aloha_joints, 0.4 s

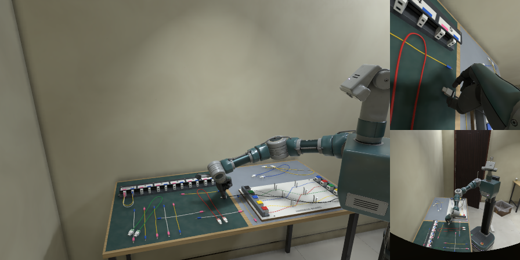R joints 76 9 -98 54 56 -100 110, 628 -96 26, -22 -10 -97, 41 -91 0, 13, tips 15 27 124, 15 67 125, 6 43 74, -10 40 66, -21 39 59. Torso joints 696. Base. Camera 89 929 745, 55 -78 -29, -82 -57 -2
[1.330, 0.155, -1.714, 0.948, 0.969, -1.752, 1.920, 0.14, 0.015, 0.027, 0.124, 0.015, 0.067, 0.125, 0.006, 0.043, 0.074, -0.010, 0.040, 0.066, -0.021, 0.039, 0.059, 0.696, 0.000, 0.000, 0.000]

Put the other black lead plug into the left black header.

[1.314, 0.153, -1.717, 0.943, 0.959, -1.740, 1.927, 0.13, 0.015, 0.027, 0.124, 0.015, 0.067, 0.125, 0.006, 0.043, 0.074, -0.010, 0.040, 0.065, -0.021, 0.040, 0.059, 0.696, 0.000, 0.000, 0.000]
